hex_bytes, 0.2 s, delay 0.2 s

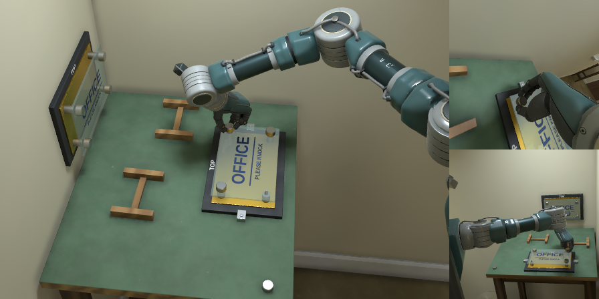R 25 1009 1026, -1 100 0, 79 1 61, 17, tips 16 29 124, 23 60 125, 6 61 126, -10 43 56, -22 42 51. Base. Camera 1919, 1 73 68, 100 -1 0

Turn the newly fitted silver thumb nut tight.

7FB8057FD800800800FAE7F88007F4800800800800800800800800800800800800800800800
